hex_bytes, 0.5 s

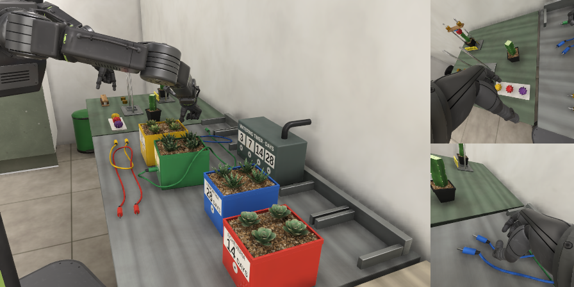R -116 421 1242, -32 93 18, 50 0 87, 11, tips 14 23 90, 15 56 91, 5 36 62, -8 34 56, -18 33 51. L -430 303 1306, 0 95 -30, -44 -27 -86, 53, tips 12 5 105, 12 -84 105, 5 -37 63, -8 -34 55, -18 -33 50. Base. Camera 1300, 0 38 92, 100 -1 0

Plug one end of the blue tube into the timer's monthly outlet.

7EB7FB8608097F37FADCB800800800800800800800800800800800800800800800800800800800800800595800800800800800800800800800800800800800800800800800800
